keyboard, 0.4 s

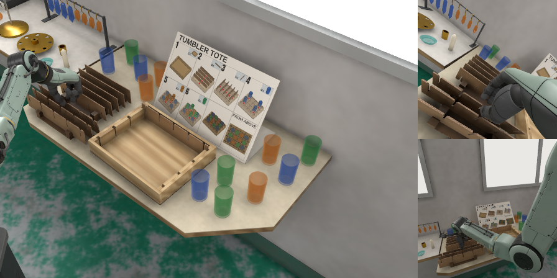R -459 1074 1225, 0 100 0, 63 0 78, 13, tips 19 40 148, 31 72 150, 8 72 150, -13 48 80. Base. Camera 1160, 3 72 70, 100 -3 0

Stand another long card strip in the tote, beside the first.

> f14 q1
